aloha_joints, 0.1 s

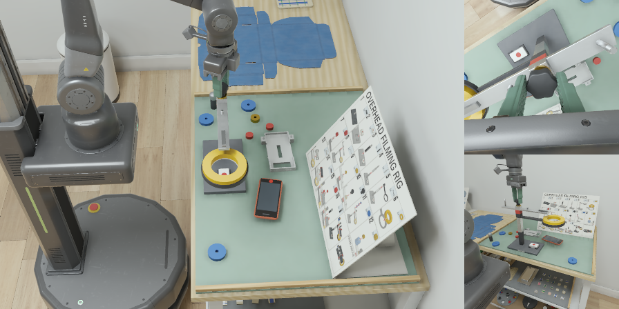R joints -7 15 102 0 63 31, 424 -24 299, -1 0 -100, 41 91 0, 36. Torso joints 483. Base. Camera 411 -1125 1285, 2 66 -75, 100 -4 -1
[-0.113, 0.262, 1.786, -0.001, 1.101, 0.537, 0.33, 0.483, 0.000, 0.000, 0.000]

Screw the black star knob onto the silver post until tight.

[-0.112, 0.263, 1.788, 0.000, 1.098, 0.635, 0.24, 0.483, 0.000, 0.000, 0.000]
